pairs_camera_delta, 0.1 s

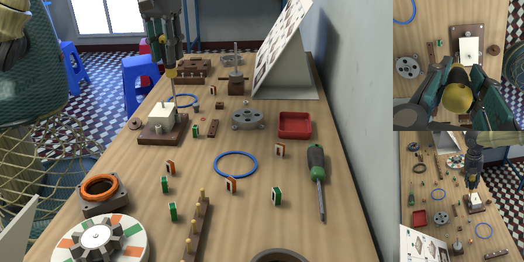R -68 -179 742, 9 85 53, -85 -21 49, 31. Camera 423, -8 -86 -51

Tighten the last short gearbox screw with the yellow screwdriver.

position x=+0 y=+2 z=+4 rotation rx=+2.6 ry=+24.5 rz=+15.3 grip=-9
